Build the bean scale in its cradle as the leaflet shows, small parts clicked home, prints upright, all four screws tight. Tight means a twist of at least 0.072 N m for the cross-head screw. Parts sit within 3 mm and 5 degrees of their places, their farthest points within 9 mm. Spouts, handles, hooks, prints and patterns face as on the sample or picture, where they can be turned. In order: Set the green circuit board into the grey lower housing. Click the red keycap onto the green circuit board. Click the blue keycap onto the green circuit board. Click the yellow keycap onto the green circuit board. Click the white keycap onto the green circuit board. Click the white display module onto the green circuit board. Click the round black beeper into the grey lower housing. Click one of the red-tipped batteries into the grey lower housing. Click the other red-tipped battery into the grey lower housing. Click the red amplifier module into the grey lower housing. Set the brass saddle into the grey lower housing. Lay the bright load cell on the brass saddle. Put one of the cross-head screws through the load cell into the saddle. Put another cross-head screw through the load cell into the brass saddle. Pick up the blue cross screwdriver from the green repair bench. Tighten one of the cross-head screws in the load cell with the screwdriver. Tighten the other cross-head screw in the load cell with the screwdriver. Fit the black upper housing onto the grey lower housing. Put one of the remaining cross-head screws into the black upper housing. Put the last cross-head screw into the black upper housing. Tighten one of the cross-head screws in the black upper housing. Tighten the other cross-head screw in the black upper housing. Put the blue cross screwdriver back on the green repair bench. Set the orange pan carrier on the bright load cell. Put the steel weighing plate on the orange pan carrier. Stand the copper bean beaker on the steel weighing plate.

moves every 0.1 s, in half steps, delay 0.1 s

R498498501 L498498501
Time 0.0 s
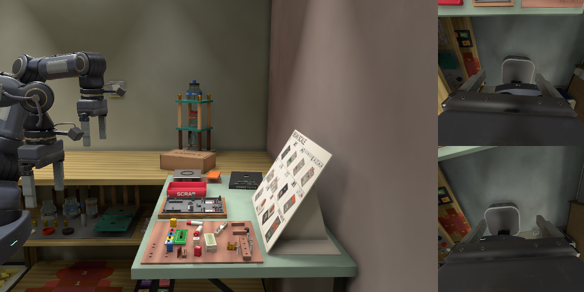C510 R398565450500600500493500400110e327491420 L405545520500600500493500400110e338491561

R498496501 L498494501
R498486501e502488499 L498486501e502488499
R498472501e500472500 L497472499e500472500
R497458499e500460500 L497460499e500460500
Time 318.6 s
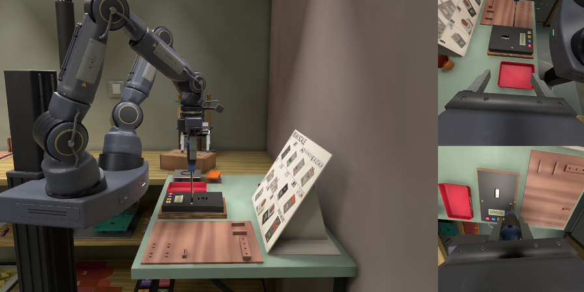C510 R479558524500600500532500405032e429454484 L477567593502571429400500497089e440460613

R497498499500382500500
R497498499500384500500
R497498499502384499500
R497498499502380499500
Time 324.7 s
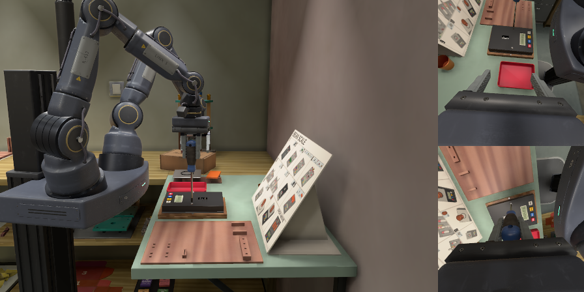C510 R478558524500600500400500505032e418454503 L477567593502571429400500497089e440460613

R497498499500388500500
R497498499500390500500
R499498498502390499500
R499498498502392499500
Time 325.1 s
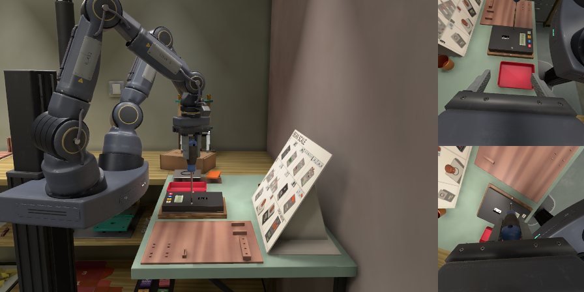C510 R478558524499600500426499433032e422453495 L477567593502571429400500497089e440460613

R497500499500390500500
R497500499500388500500
R497498499500392500500
R497498499500390500500
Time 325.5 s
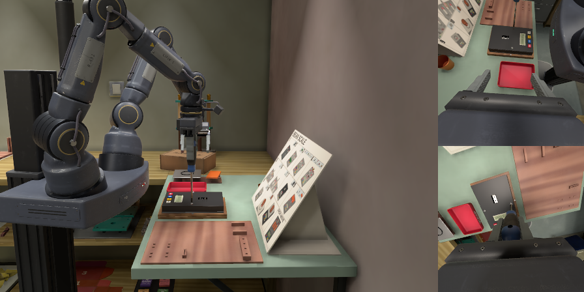C510 R478558524499600500494500400032e426454488 L477568593502571429400500497089e440460613

R497498499499388498500
R497498499500388500500
R497500499500398500500e514504481
R497504499500434500500
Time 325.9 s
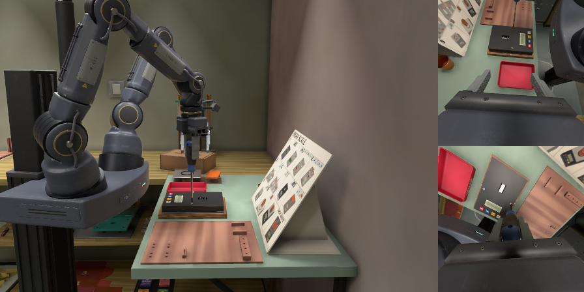C510 R478558524500600499567500426032e430455482 L477568593502571429400500497089e440460613

R497506499
R497508497500496500500
R497508497
R498506496
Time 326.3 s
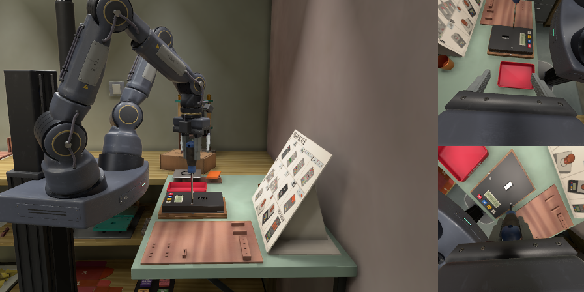C510 R478559525500600499586500448032e432455481 L477568593502571429400500497089e440460613

hold
hold
R499504498499532498500
R499504498499564498500
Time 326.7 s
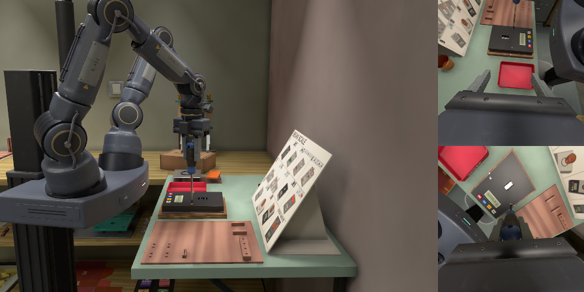C510 R478559524500600500586500448032e432455481 L477568593502571429400500497089e440460613

R497504499499580498500
R498504496499582498500
R498504496499582498500
R498504496500582500500
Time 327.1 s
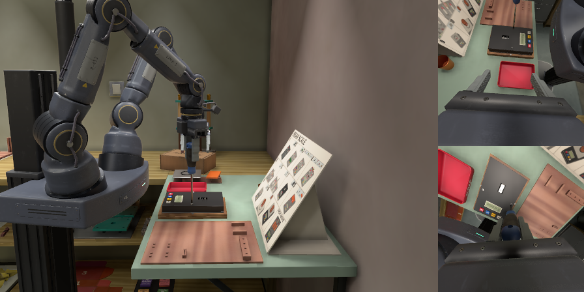C510 R478559525500600500551500414032e430455484 L477568593502571429400500497089e440460613

R497504497500582500500
R497504497499580498500
R497504497499562498500
R497504497500544500500
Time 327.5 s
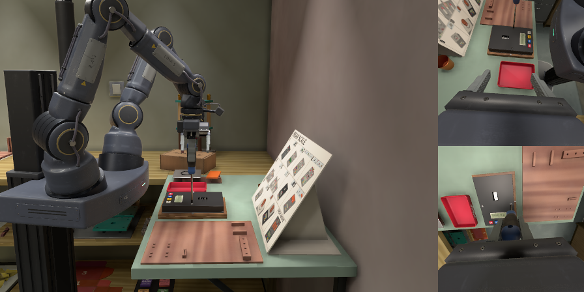C510 R478559524500600500497500400032e427454488 L477568593502571429400500497089e440460613

R497498499500490500500
R497498499
hold
hold
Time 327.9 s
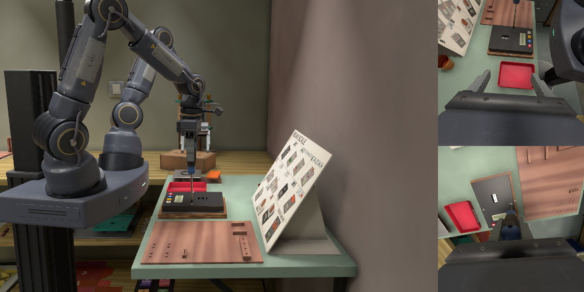C510 R478559524500600499492499400032e427454489 L477568593502571429400500497089e440460613

hold
R497500497500514500500
R497502497500526500500
R497504497500522500500
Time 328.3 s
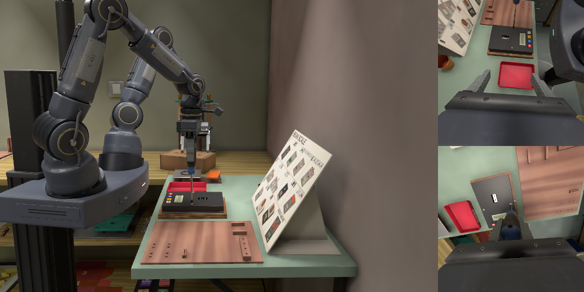C510 R478559524500600500489500401032e426454489 L477567593502571429400500497089e440460613

hold
hold
R497504497500492500500 L499498498500500500467
R497502497500484500500
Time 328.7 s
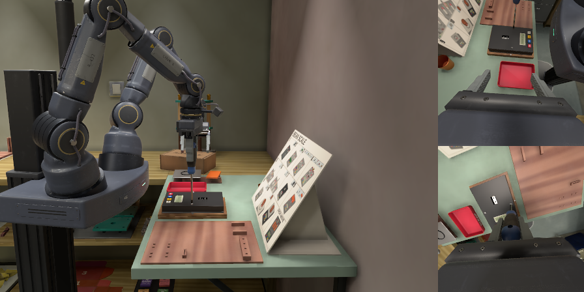C510 R478559524500600500480500402032e426454490 L477568593502571429400500497089e440460613

R497492497500486500500
R499478498
R499464498500498500500
R497460497502496499500
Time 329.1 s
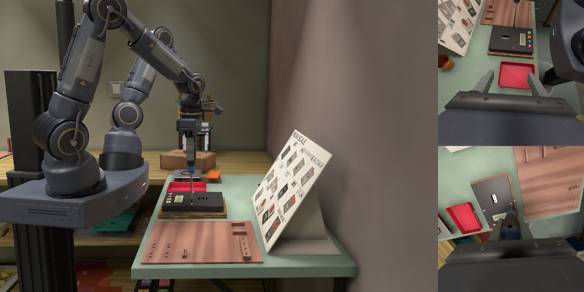C510 R478558524500600500487500401032e426454488 L477568593502571429400500497067e440460613

R496464495508484499500
R496466495515468495500
R494480492525448493500
R491490489535432489500
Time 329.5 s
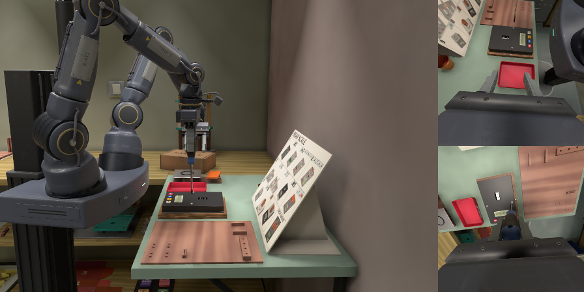C510 R478551524501600505498505400032e422452482 L477567593502571429400500497056e440460613

R491500489539420485500
R492504491539418479500
R492510492537416471500 L497500499
R491516493537418464500 L497500497
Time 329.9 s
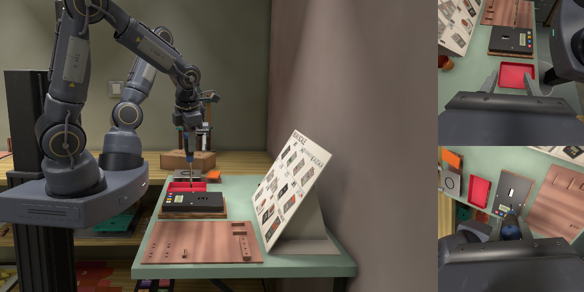C510 R477550522501595531550526417032e421452466 L477567593502571429400500497056e440460613

R491522493535424461500 L495498485
R491524495534428457500 L496498467
R489526496533430455500 L496496436
R490524498529438457500 L493496409
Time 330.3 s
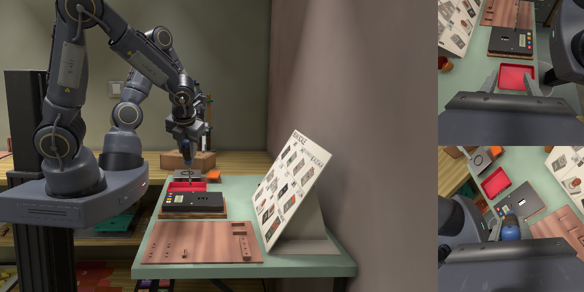C510 R475554521502583555591522464032e424456454 L477568590502571429400500497056e439459612

R492520497524452465500 L491494388
R494512496518468477500 L491496380
R497506497510484487500 L491494380
L492494381
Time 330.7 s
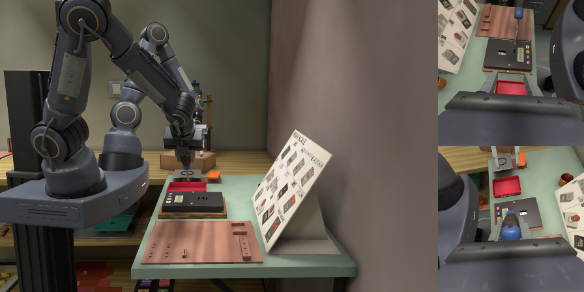C510 R474559521499572569600502499032e430463443 L476567569502571430400500497056e436457609

L492494381
R498498501 L494496385
L493496394
L495498408
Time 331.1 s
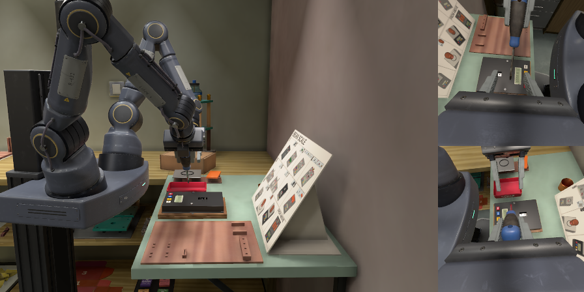C510 R474559521499571570600500502032e431464442 L474566545502571430400500497056e439457605

L499498426
L502498438
L501496452
L498498466
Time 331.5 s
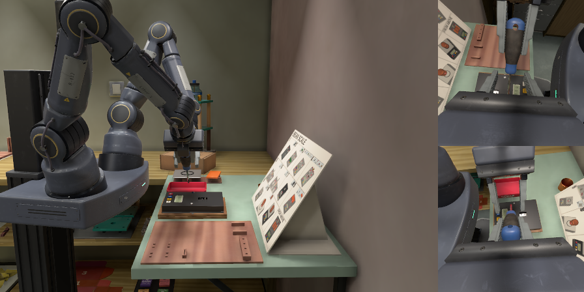C510 R474559521499572570600500502032e431464442 L474566529502571430400500497056e446458601

L499498483
hold
L499498498
hold
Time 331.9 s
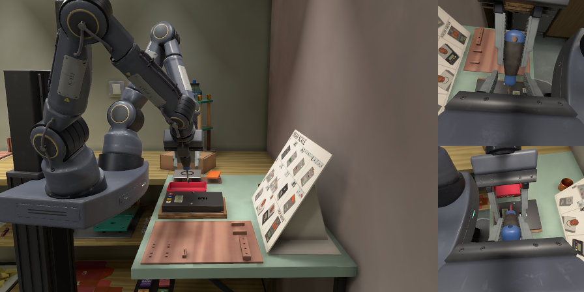C510 R474559521499572570600500501032e431464442 L474566524502571429400500497056e448458600

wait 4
L499500503
R496500502
Re501496508
hold
hold
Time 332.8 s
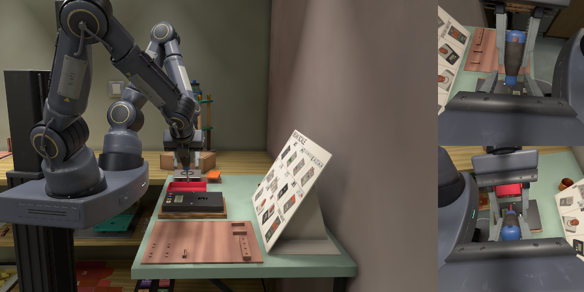C510 R474559521499571570600500501032e431464443 L474566524502571429400500497056e449458600

L498498501500500500460
L498498501500500500460
L498498501500500500460
L498500501500500500460
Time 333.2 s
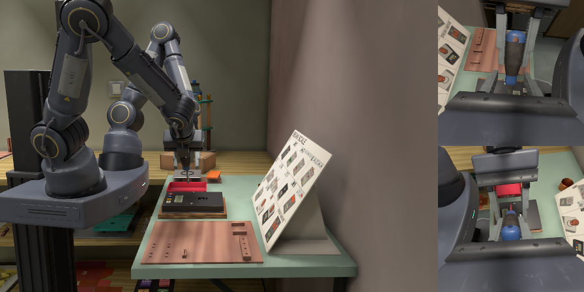C510 R474559521499572570600500502032e431463443 L474566524502571429400500497054e449458600

L498500501500500500461
R498498501
hold
hold
hold
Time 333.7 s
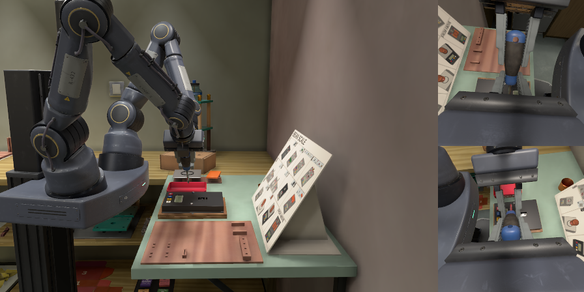C510 R474559521499572570600500501032e431463443 L474566524502571429400500497025e449458600

hold
R498498501500500500522
hold
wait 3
L497498499
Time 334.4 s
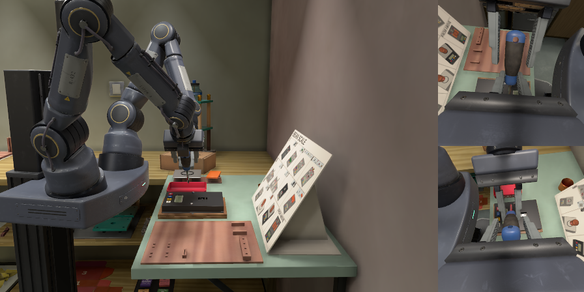C510 R474559521499572570600500502054e431463444 L474566524502571429400500497025e449458600

R499498492
R499494477
R499490452
R499486428
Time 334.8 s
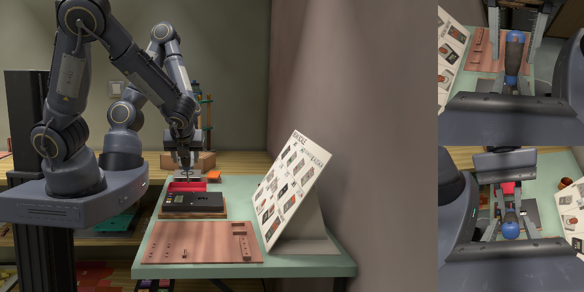C510 R474558518499572570600500501054e430463443 L474566524502571429400500497025e449458600

R503488411 L502500506502500499500
R508498403 L511504519504500498500
R515518400500498500500 L525510543510500498500
R524544405503498501500 L542518571516498497500
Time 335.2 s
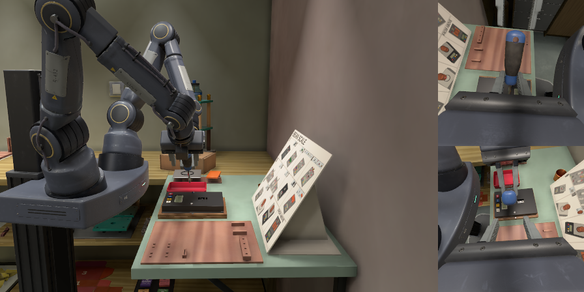C510 R475557500499571570600500501054e422462439 L476567527502572431400500497025e448458600

R524556420503498501537 L556522593520498496500
R517546443 L568526606522498495500e504500494
R508526468 L572528610524498496500
R503510488 L573528608526498495500
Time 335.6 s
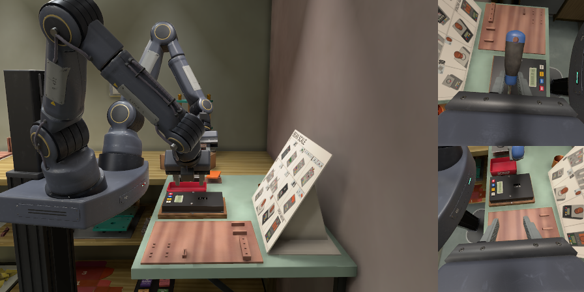C510 R480567485498570571600500503054e427469432 L488572546505581441400504497025e447458600

R499504498 L579528607526498495500
L587528604524498496500
L591526598524498496500
L594526590524500496500
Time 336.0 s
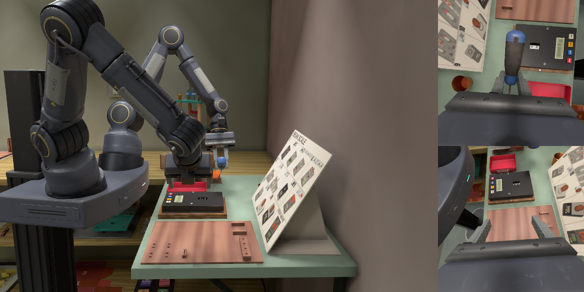C510 R480568484498571571600500503091e428470431 L505578567508590457400507496025e454461599

L598524584524498494500e560534476
L604524579524498494500
L606522574524498494500
L611522570524498494500
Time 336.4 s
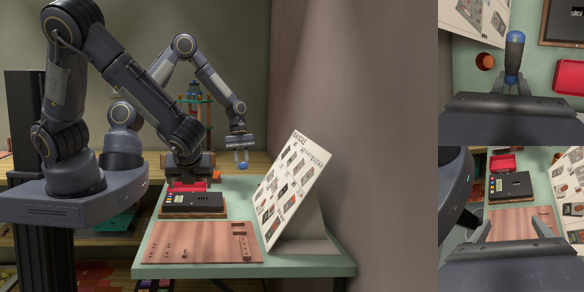C510 R480568484498571571600500503091e428470431 L526583585511595472401510497025e466468595

R498498501 L611522565522498495500
L612522563522498495500
L603524556520500496500
L585530546515500495500
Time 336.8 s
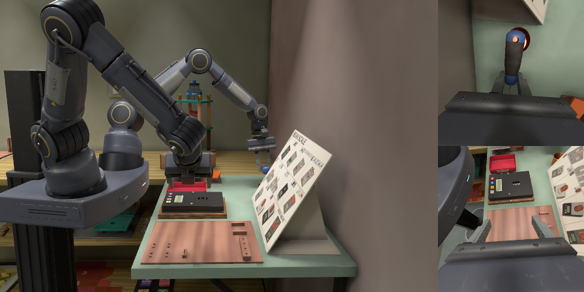C510 R480568484498571571600500503091e428470431 L549588598514598488401513498025e479480591

L559540531509498496500
L528552514506498498500e532556493
L508556503e523544492
L499554498
